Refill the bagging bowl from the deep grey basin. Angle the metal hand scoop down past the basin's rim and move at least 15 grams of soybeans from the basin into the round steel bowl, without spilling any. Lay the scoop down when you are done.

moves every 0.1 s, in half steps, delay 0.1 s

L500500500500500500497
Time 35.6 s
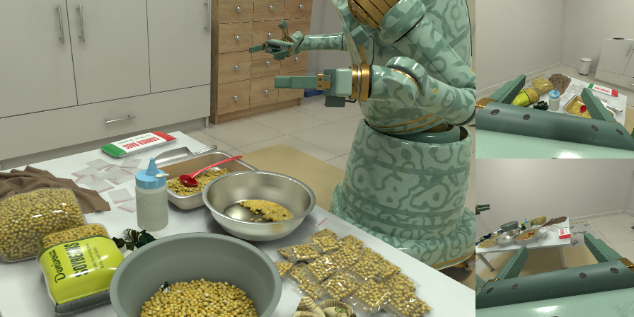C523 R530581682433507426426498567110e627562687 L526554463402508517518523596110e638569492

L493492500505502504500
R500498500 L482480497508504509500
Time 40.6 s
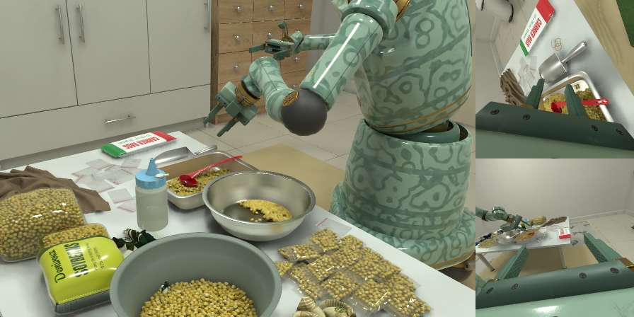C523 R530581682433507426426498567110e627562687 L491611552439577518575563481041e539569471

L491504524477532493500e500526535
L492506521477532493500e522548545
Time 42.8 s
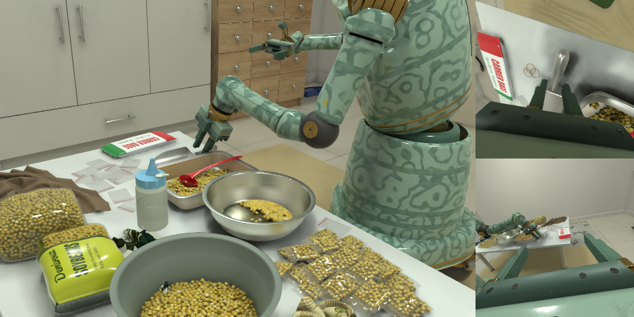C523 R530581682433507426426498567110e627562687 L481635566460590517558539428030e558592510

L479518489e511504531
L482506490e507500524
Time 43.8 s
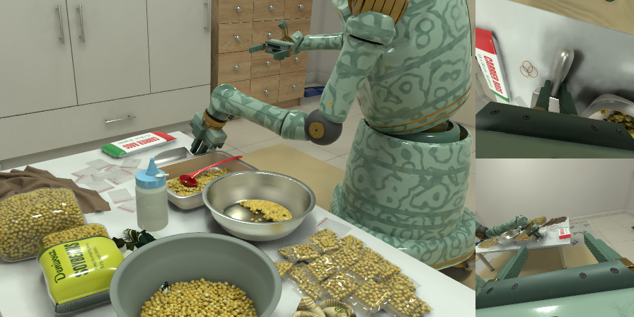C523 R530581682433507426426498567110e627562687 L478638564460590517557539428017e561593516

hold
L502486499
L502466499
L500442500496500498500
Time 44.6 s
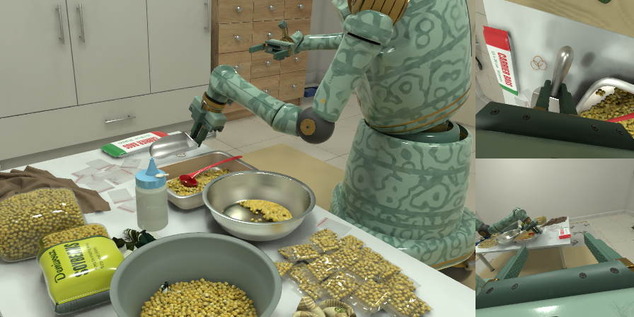C523 R530581682433507426426498567110e627562687 L478624564463592512559533426017e552589514

L500478500
L500494500499500498500
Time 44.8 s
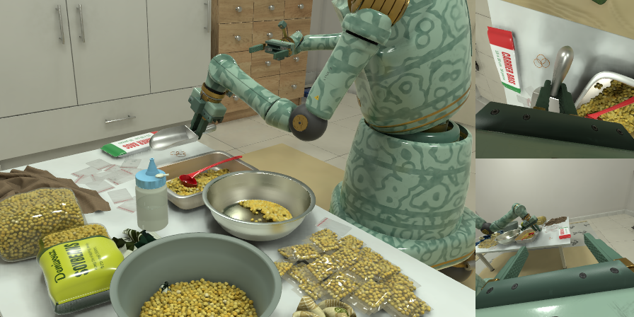C523 R530581682433507426426498567110e627562687 L478620564465593510560531426017e550589514

hold
hold
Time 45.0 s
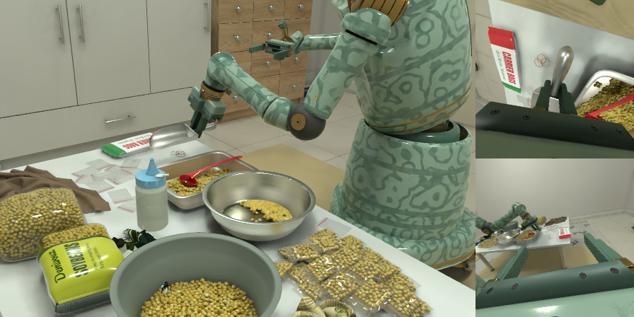C523 R530581682433507426426498567110e627562687 L478620564466593510560530426017e549588514

L503490493502496499500
L508478481505490497500
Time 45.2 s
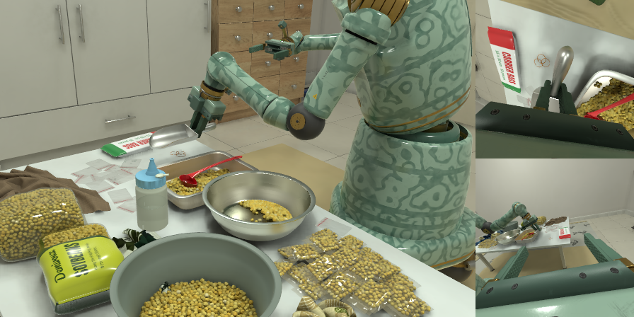C523 R530581682433507426426498567110e627562687 L478620564466593510560530426017e549588513

L511464468508482493500
L514456457511478491500
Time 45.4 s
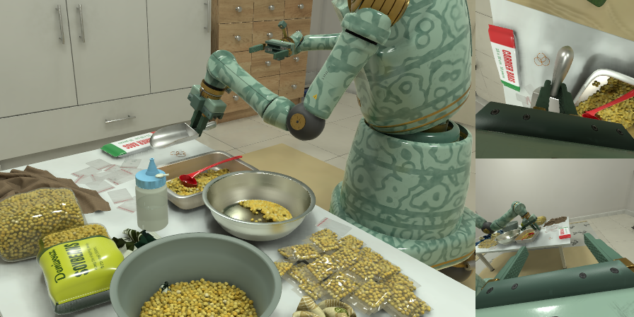C523 R530581682433507426426498567110e627562687 L479617562467594511564531430017e549588511

L515450447514474489500
L515446440516470488500
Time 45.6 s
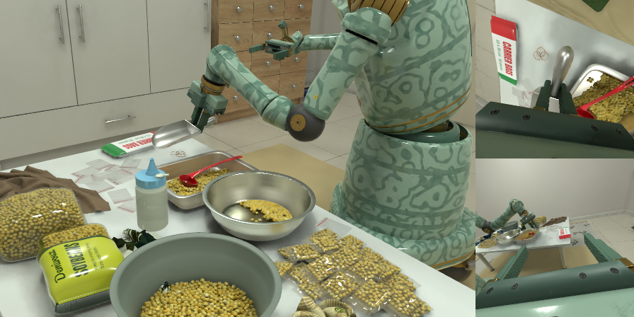C523 R530581682433507426426498567110e627562687 L480612557469594512571531437017e548588507

L515442435517468490500
L515440431520466490500
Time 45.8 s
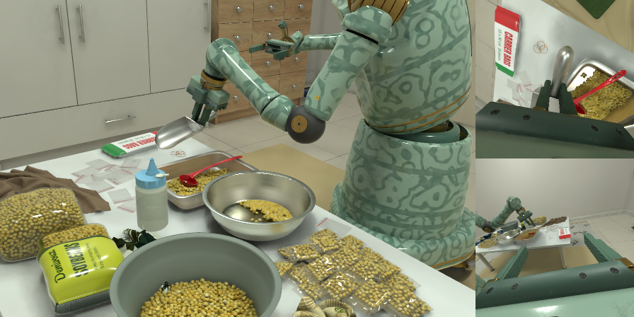C523 R530581682433507426426498567110e627562687 L481606551471595515579532447017e548587502

L514442426520468490500
L511442421521468492500
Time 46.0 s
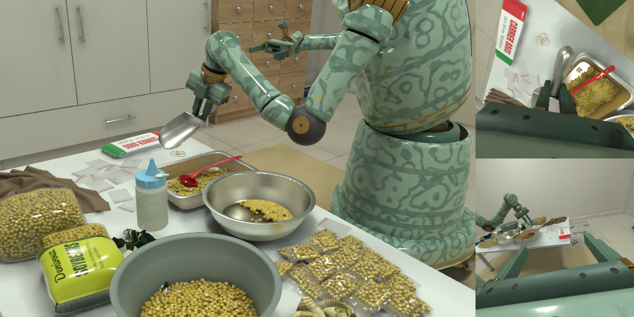C523 R530581682433507426426498567110e627562687 L482600544473594518586532460017e548586497

L510446419520468495500
L507448414520466495500
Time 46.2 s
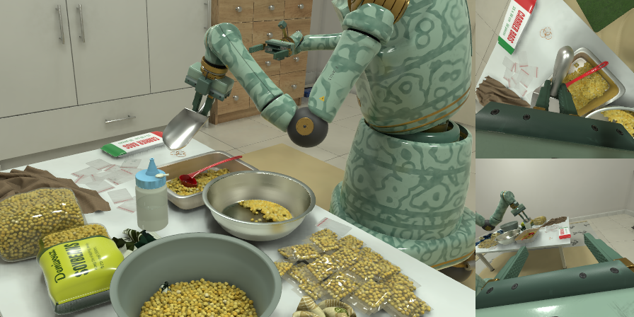C523 R530581682433507426426498567110e627562687 L483595535473594522590533472017e549585492

L505452406521466497500
L501456404520468498500
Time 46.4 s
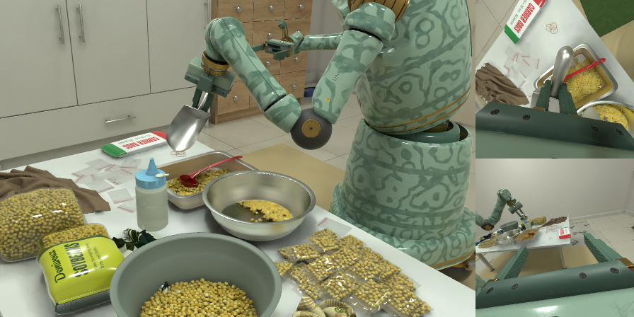C523 R530581682433507426426498567110e627562687 L484589526472592526594533486017e550584487

L499460401521468499500
L496464395522466501500
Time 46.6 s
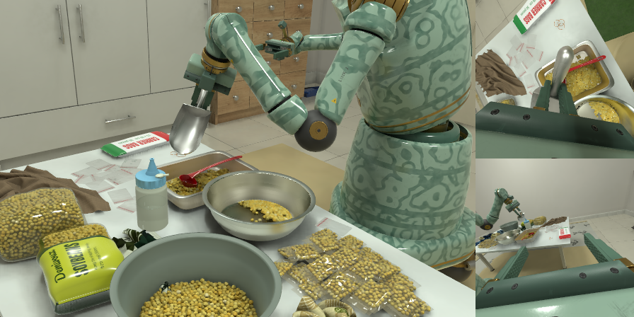C523 R530581682433507426426498567110e627562687 L483585517469591529595532499017e552584483

L494468389520466502500
L493472390520468502500
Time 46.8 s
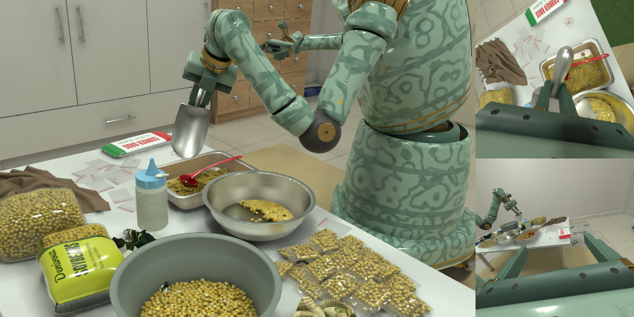C523 R530581682433507426426498567110e627562687 L483582505465588533594532514017e553583481

L492476389519468505500
L491482384519468508500
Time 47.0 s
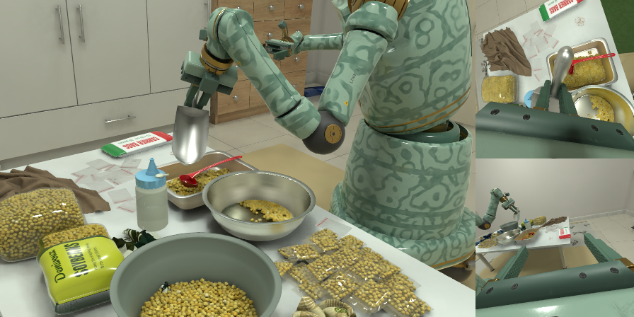C523 R530581682433507426426498567110e627562687 L482579494461585535591531527017e554583479

L490486382519468508500
L489490383519468508500
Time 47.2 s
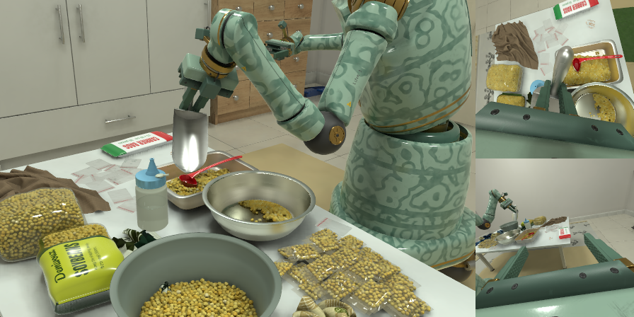C523 R530581682433507426426498567110e627562687 L480577482454581536587531539017e554583479

L489492383517468509500
L488494382515470510500e467486503
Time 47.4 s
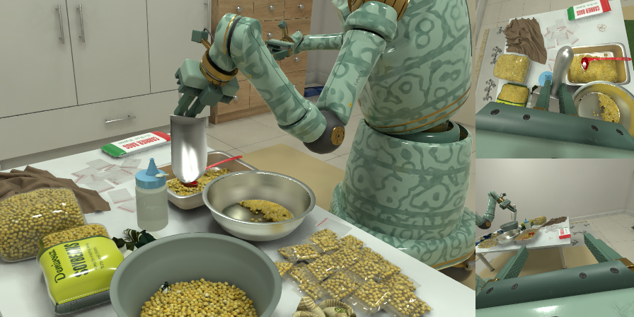C523 R530581682433507426426498567110e627562687 L479576470448578536581530551017e552582479

L490496382515470510500e462480502
L490500382514468512500e456474501
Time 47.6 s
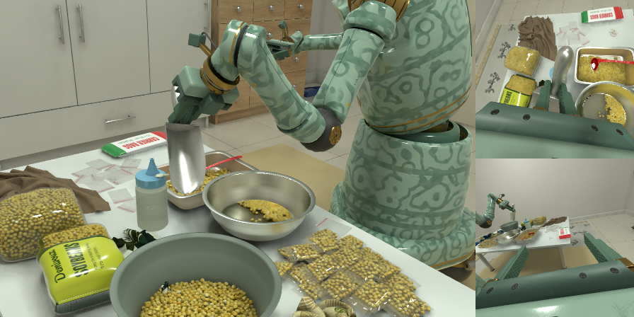C523 R530581682433507426426498567110e627562687 L477576458442573535574529561017e548580479

L495500382514468512500e456470496
L497502381514468512500e455464487
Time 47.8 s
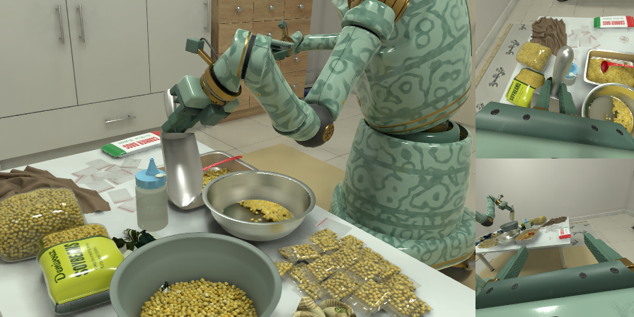C523 R530581682433507426426498567110e627562687 L476576446435569532565529570017e543576478

L498502387512470512500e454458485
L501502397510472513500e458454483
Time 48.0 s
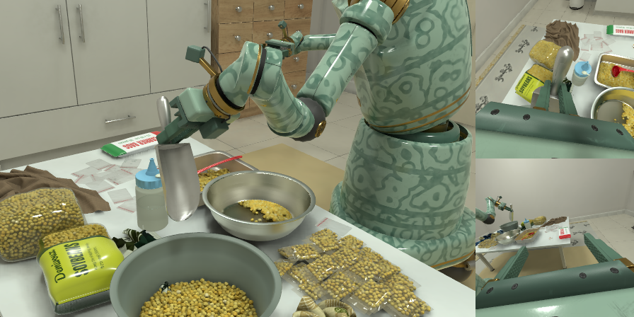C523 R530581682433507426426498567110e627562687 L476576434429564529556527578017e539572476

L502502413507476512500e468458482
L502502425506480510500e474462480
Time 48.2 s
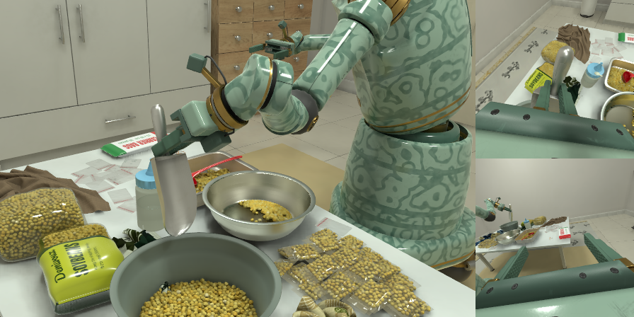C523 R530581682433507426426498567110e627562687 L475576423424560525547526584017e535568474

L501502451503486505500e480472486
hold
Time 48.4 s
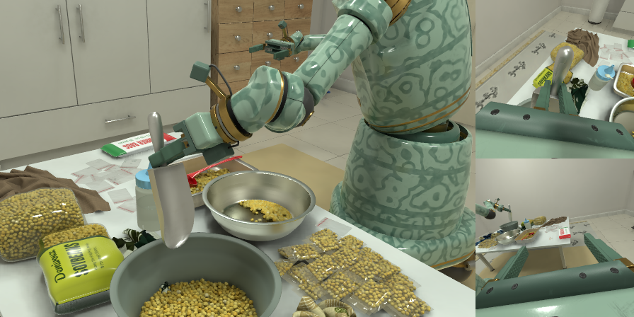C523 R530581682433507426426498567110e627562687 L475577416420557521541526587017e533564473

L500498496
hold
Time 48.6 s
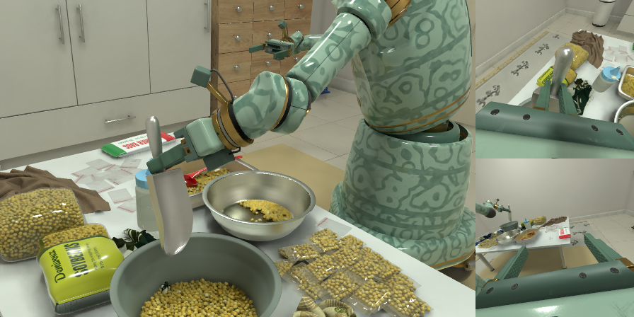C523 R530581682433507426426498567110e627562687 L475577415420557520540526588017e533564473

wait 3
L503496498
hold
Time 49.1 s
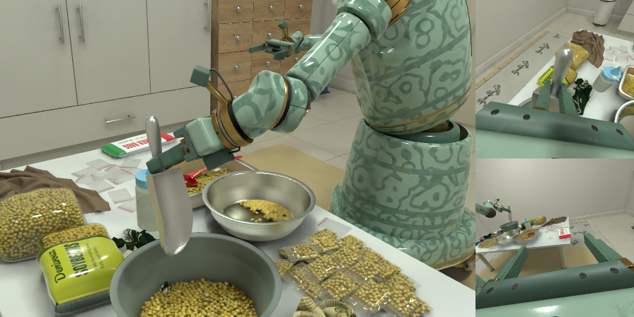C523 R530581682433507426426498567110e627562687 L475577415420557519540526588017e533564472

hold
hold
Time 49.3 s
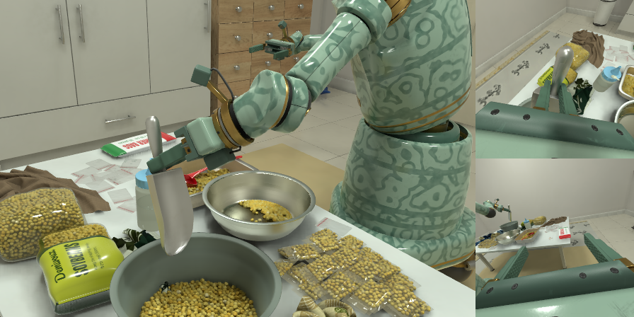C523 R530581682433507426426498567110e627562687 L476576415420557519540526588017e533564472

L503522501502500503500
L504548500503500505500e494502510
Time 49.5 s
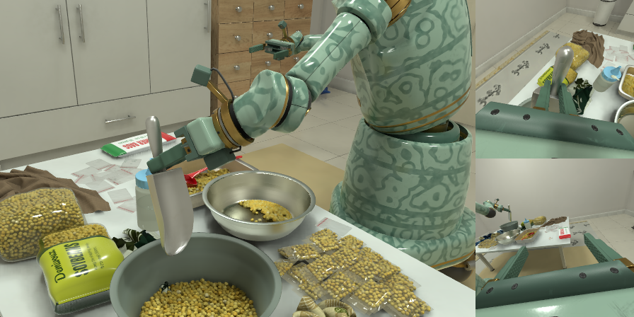C523 R530581682433507426426498567110e627562687 L476577415420557519540526588017e533564473

L508572498505500504500e492500510
L508584498505500504500
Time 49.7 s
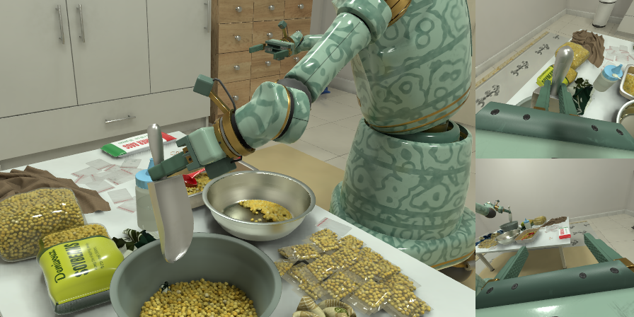C523 R530581682433507426426498567110e627562687 L476583415419554521539525588017e532564474

L509592495505500504500
L511592491502500503500
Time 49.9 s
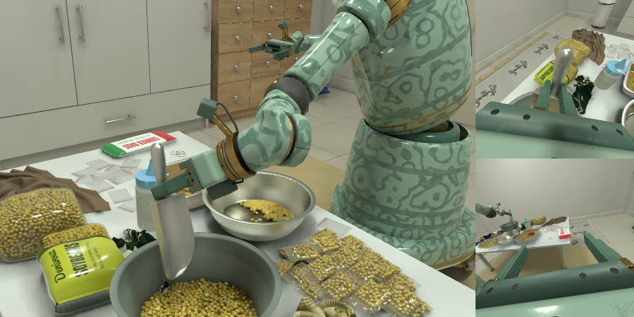C523 R530581682433507426426498567110e627562687 L477593414418552522539524589017e533565473

L525566480e518496475
L540540469e522490466
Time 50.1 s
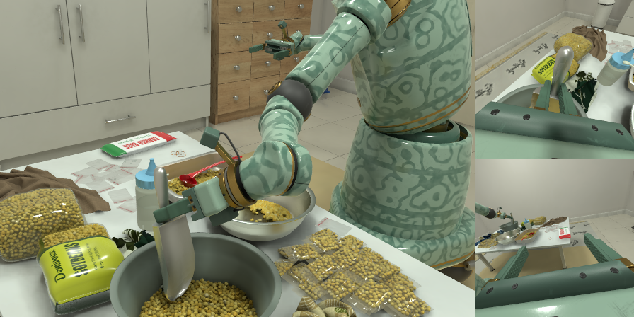C523 R530581682433507426426498567110e627562687 L478602413417551523539524589017e535565471

L548516460
L553508457
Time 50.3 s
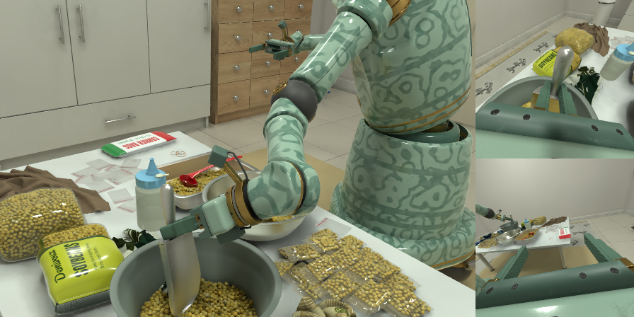C523 R530581683433507426426498567110e627562687 L482605410417551523539524589017e538564467

L554502454
L551500456
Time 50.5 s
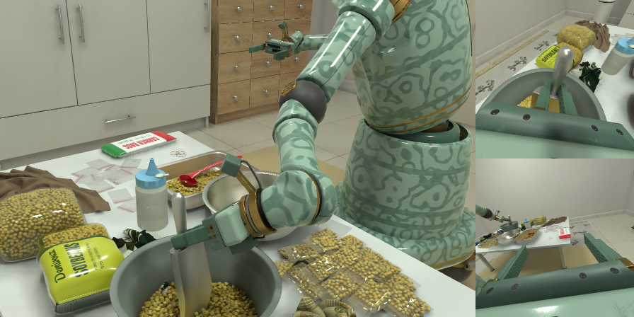C523 R530581682433507426426498567110e627562687 L488605405417551523539524589017e543563462

L536502467494498490500
L519508482489498481500
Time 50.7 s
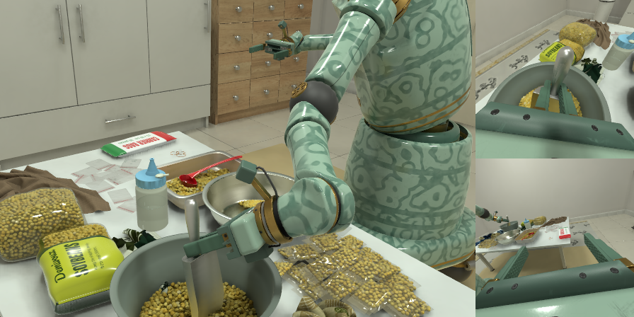C523 R530581682433507426426498567110e627562687 L493605401417551522539524589017e546562458

L500512496484498477500
L487514505483498475500
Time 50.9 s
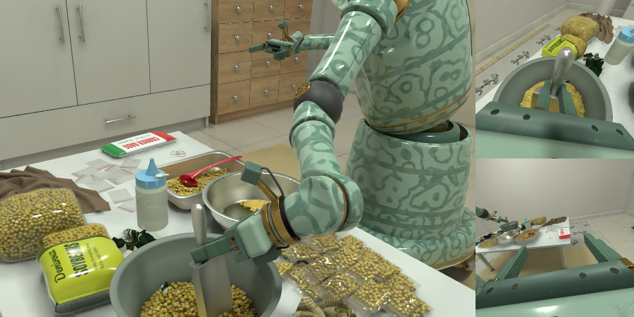C523 R530581683433507426426498567110e627562687 L494606399421558519540525588017e544562460

L479518512482498474500
L478520513481498472500
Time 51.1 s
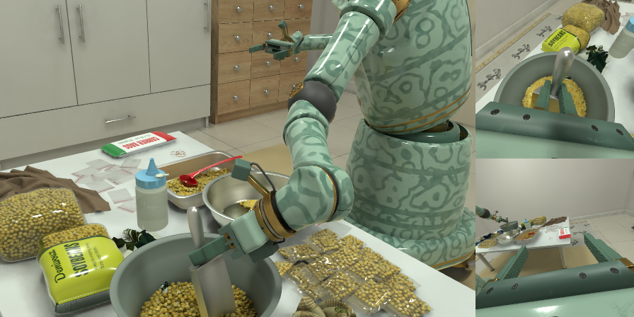C523 R530581682433507426426498567110e627562687 L492608400427566515542527586017e540563464

L478522513480498470500
L476522514479498468500
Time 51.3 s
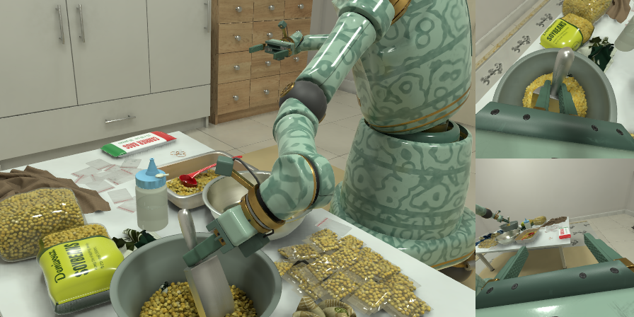C523 R530581682433507426426498567110e627562687 L490610402434574509545529585017e537564469

L477520512479498468500
L478518511479498468500
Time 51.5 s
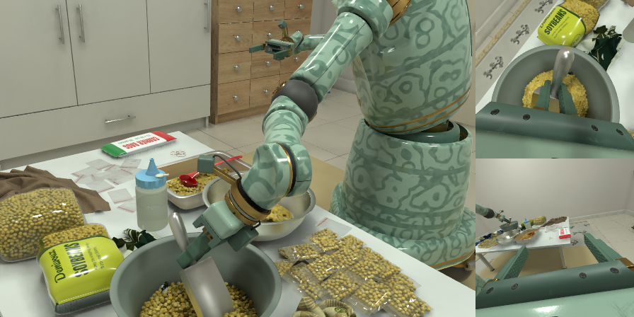C523 R530581682433507426426498567110e627562687 L487613403443582503548531582017e533565473

L482514509478498467500
L482510509478498467500
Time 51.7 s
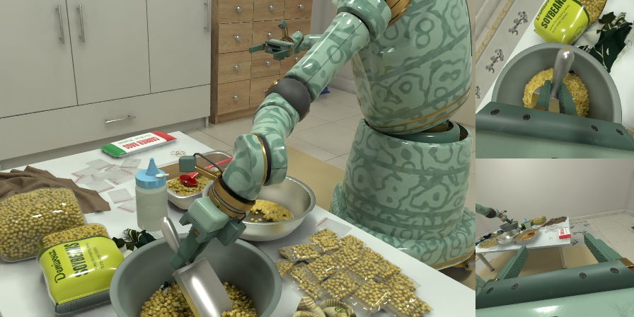C523 R530581682433507426426498567110e627562687 L485615404452588496551531580017e531565477

L485500506478498467500
L488490507478498467500
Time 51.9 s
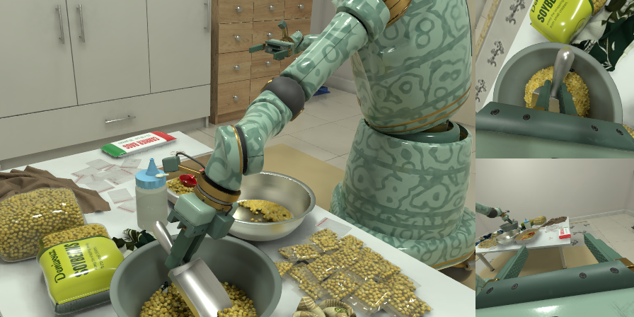C523 R530581682433507426426498567110e627562687 L483616405463592488554532578017e529565479

L490478511479498468500
L492470514479498468500
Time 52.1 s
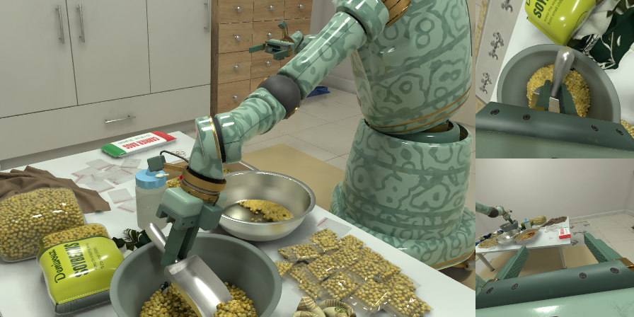C523 R530581682433507426426498567110e627562687 L482614405475595480557532576017e527564482

L495466515480498466500
L499466514480498466500
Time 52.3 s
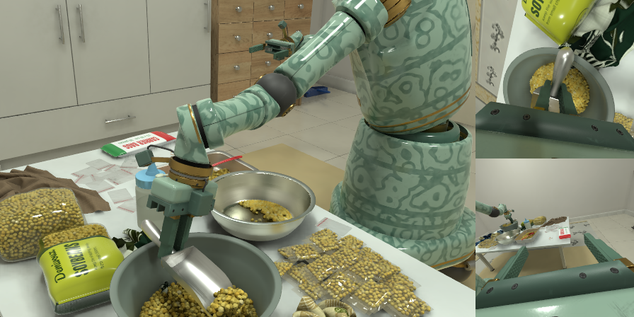C523 R530581682433507426426498567110e627562687 L481611407486595472560531574017e526564485

L502470515478498467500
L503474517478498467500
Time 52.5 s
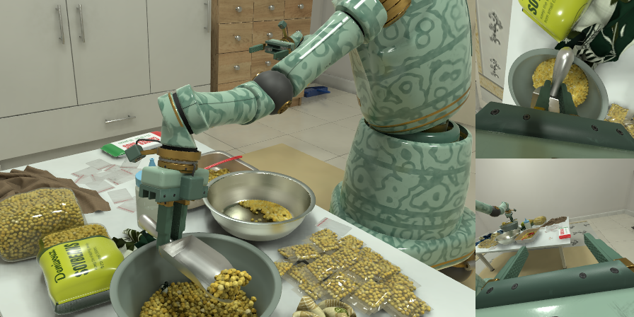C523 R530581682433507426426498567110e627562687 L481608409498593464563529572017e524564487

L506478518480498466500
L506480515479498468500
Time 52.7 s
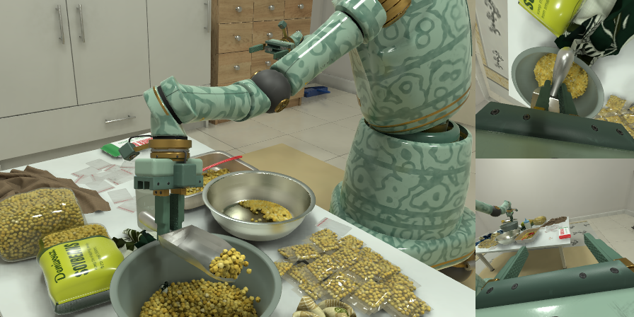C523 R530581682433507426426498567110e627562687 L482605410509590457566527570017e523563489

L508484514480498470500
L510486513483498471500
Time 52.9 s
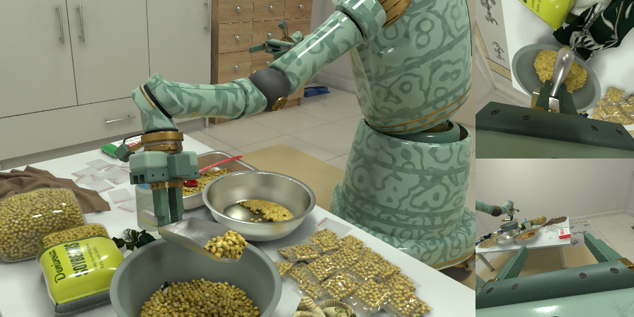C523 R530581682433507426426498567110e627562687 L482603412519584450569525568017e523564490

L512486509486500476500
L510488506489500481500
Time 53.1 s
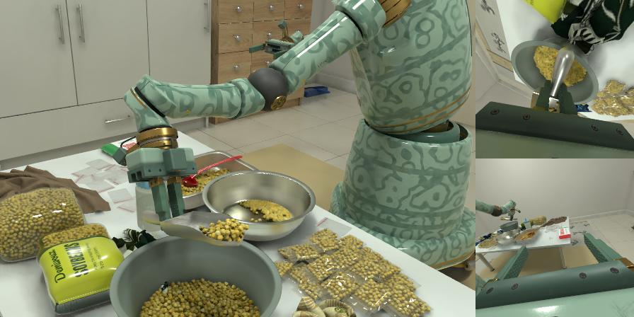C523 R530581682433507426426498567110e627562687 L483602413528579445571522567017e523563491

L507494503
hold
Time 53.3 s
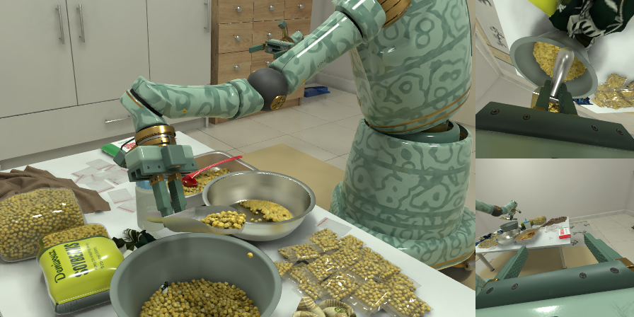C523 R530581682433507426426498567110e627562687 L484601414532575442572521566017e523563491

hold
hold
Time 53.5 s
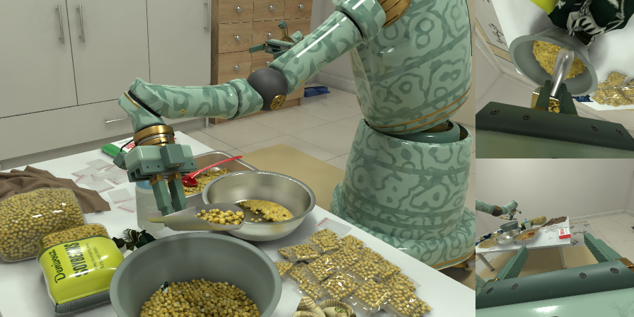C523 R530581682433507426426498567110e627562687 L484601413532575442572521566017e523563491

hold
hold
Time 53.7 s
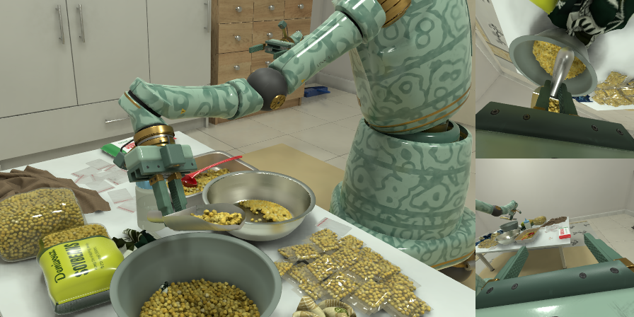C523 R530581682433507426426498567110e627562687 L484601414532575442572521566017e523563491

L502496499497500499500
hold
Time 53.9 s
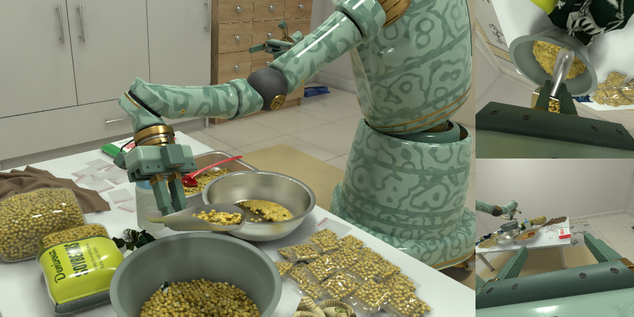C523 R530581682433507426426498567110e627562687 L484601413532575442572521566017e523564491

L501498502
hold
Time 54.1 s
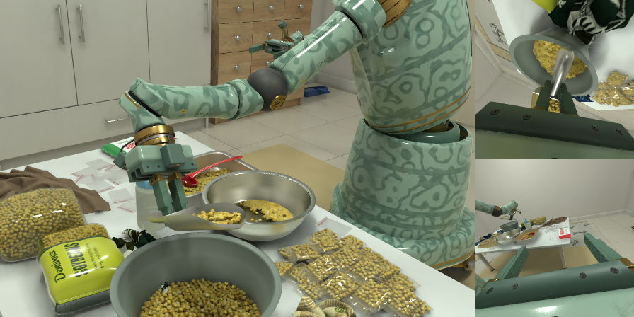C523 R530581682433507426426498567110e627562687 L484601413532574441572521566017e523564491

hold
hold
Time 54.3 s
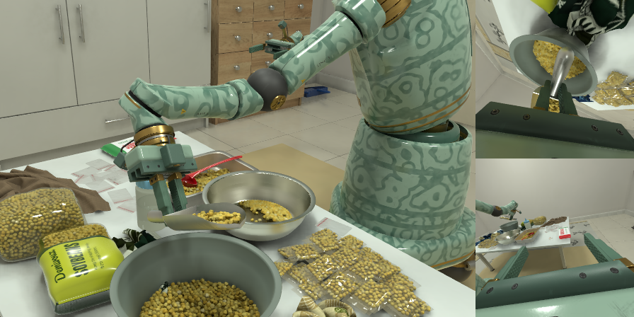C523 R530581682433507426426498567110e627562687 L484601414532574441572521566017e523564491

hold
hold
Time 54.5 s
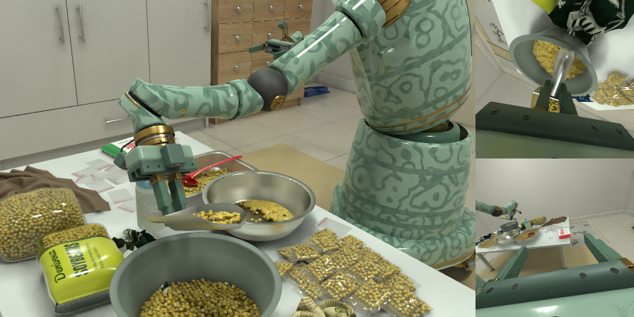C523 R530581682433507426426498567110e627562687 L484601414532574441572521566017e523564491

L497498514503494505500
L493498527505486509500
